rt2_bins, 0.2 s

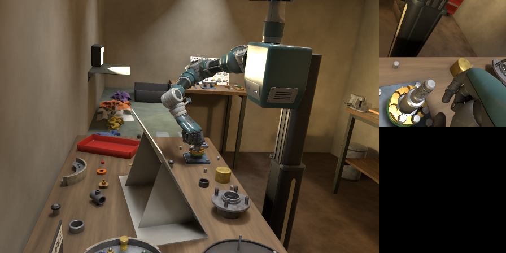R 281 -129 76, -5 -2 -100, -70 71 2, 7, tips 18 31 107, 18 63 108, 6 43 74, -10 40 66, -21 39 59. Base. Camera 566 1112 555, -20 -93 -29, -98 18 8

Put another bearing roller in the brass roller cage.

0 122 143 130 128 129 135 225 127 126 128 127 130 128 128 128 128 128 128 128 128 128 128 128 128 128
